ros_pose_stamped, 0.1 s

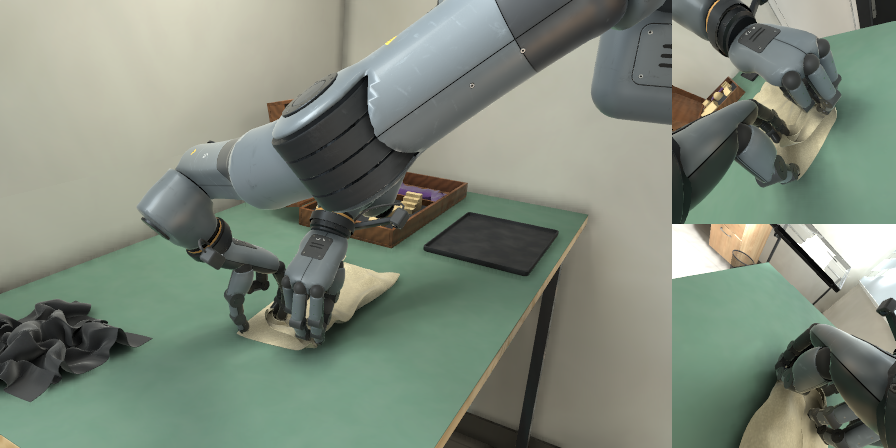R 423 139 803, 0 1 -100, -7 100 1, 0, tips 19 48 120, 24 56 124, 6 55 124, -14 43 56. L 519 146 798, -3 -7 -100, 33 94 -8, 45, tips 17 -16 123, 26 -77 125, 6 -77 125, -13 -40 66. Base. Camera 43 745 1224, 48 -81 -34, -85 -52 4
right_pose: {position: {x: 0.4232, y: 0.1393, z: 0.8033}, orientation: {x: -0.033, y: 0.999, z: 0.003, w: 0.003}}
right_gripper: {position: 0.0000}
right_thumb: {thumb_x: 0.0188, thumb_y: 0.0475, thumb_z: 0.1198}
right_index: {index_x: 0.0243, index_y: 0.0560, index_z: 0.1243}
right_middle: {middle_x: 0.0056, middle_y: 0.0553, middle_z: 0.1243}
right_ring: {ring_x: -0.0136, ring_y: 0.0429, ring_z: 0.0565}
left_pose: {position: {x: 0.5189, y: 0.1459, z: 0.7983}, orientation: {x: -0.166, y: -0.985, z: 0.036, w: 0.011}}
left_gripper: {position: 0.0445}
left_thumb: {thumb_x: 0.0168, thumb_y: -0.0160, thumb_z: 0.1229}
left_index: {index_x: 0.0263, index_y: -0.0772, index_z: 0.1246}
left_middle: {middle_x: 0.0056, middle_y: -0.0769, middle_z: 0.1247}
left_ring: {ring_x: -0.0131, ring_y: -0.0404, ring_z: 0.0663}
base: {forward: 0.0000, left: 0.0000, turn_left: 0.000}

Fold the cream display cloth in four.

right_pose: {position: {x: 0.4233, y: 0.1392, z: 0.8034}, orientation: {x: -0.033, y: 0.999, z: 0.003, w: 0.002}}
right_thumb: {thumb_x: 0.0206, thumb_y: 0.0636, thumb_z: 0.1118}
right_index: {index_x: 0.0234, index_y: 0.0434, index_z: 0.1191}
right_middle: {middle_x: 0.0056, middle_y: 0.0430, middle_z: 0.1180}
right_ring: {ring_x: -0.0135, ring_y: 0.0429, ring_z: 0.0564}
left_pose: {position: {x: 0.5181, y: 0.1446, z: 0.7973}, orientation: {x: -0.167, y: -0.985, z: 0.039, w: 0.012}}
left_gripper: {position: 0.0390}
left_thumb: {thumb_x: 0.0169, thumb_y: -0.0205, thumb_z: 0.1240}
left_index: {index_x: 0.0258, index_y: -0.0727, index_z: 0.1246}
left_middle: {middle_x: 0.0056, middle_y: -0.0734, middle_z: 0.1247}
left_ring: {ring_x: -0.0135, ring_y: -0.0404, ring_z: 0.0664}
